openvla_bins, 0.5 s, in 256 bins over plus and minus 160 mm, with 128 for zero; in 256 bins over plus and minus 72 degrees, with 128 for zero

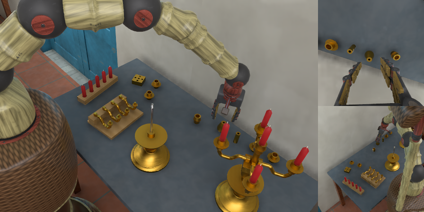R 270 39 1214, 4 51 86, -94 -28 21, 64. Base. Camera 1700, 4 -72 -70

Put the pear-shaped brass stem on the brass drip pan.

133 134 138 129 128 128 124 128 128 128
